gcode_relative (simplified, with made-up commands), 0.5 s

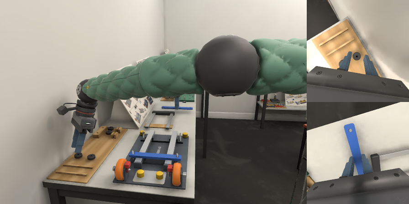R 745 -308 835, 0 0 -100, 2 100 0, 23. L 1061 241 850, 24 25 -94, 71 -71 0, 37. Base. Camera 645 860 1218, 19 -94 -29, -98 -19 -3

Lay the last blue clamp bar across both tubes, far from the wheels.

T1 G91 G1 X11.2 Y131.4 Z17.4 A0.1 B0.0 C0.5 S0.0
T2 G91 G1 X0.2 Y0.2 Z-0.2
